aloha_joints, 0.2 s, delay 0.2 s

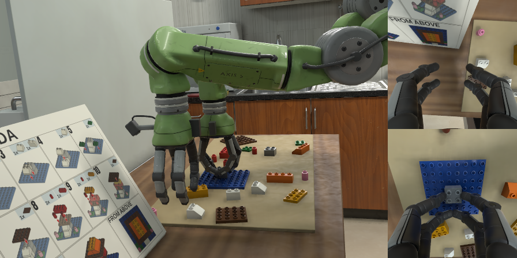R joints -27 40 -16 73 139 121 -21, 541 38 44, -1 0 -100, -99 -11 1, 25, tips 18 -18 147, 18 23 147, -18 5 142, -18 -5 142. L joints 17 0 55 46 135 127 -147, 528 336 99, 0 0 -100, 9 -100 0, 50, tips 18 33 146, 18 -33 146, -18 -33 146, -18 33 146. Torso joints 773. Base. Camera 234 1015 366, 35 -92 -20, -94 -34 -8
[0.300, 0.005, 0.965, 0.807, 2.354, 2.218, -2.565, 0.39, 0.018, 0.033, 0.146, 0.018, -0.033, 0.146, -0.018, -0.033, 0.146, -0.018, 0.033, 0.146, -0.471, 0.698, -0.276, 1.281, 2.417, 2.117, -0.361, 0.20, 0.018, -0.018, 0.147, 0.018, 0.023, 0.147, -0.018, 0.005, 0.142, -0.018, -0.005, 0.142, 0.773, 0.000, 0.000, 0.000]

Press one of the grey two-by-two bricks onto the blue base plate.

[0.300, 0.005, 0.964, 0.807, 2.354, 2.217, -2.565, 0.39, 0.018, 0.033, 0.146, 0.018, -0.033, 0.146, -0.018, -0.033, 0.146, -0.018, 0.033, 0.146, -0.471, 0.703, -0.278, 1.266, 2.426, 2.103, -0.348, 0.08, 0.018, 0.007, 0.135, 0.018, -0.015, 0.128, -0.018, -0.015, 0.130, -0.018, 0.014, 0.130, 0.773, 0.000, 0.000, 0.000]
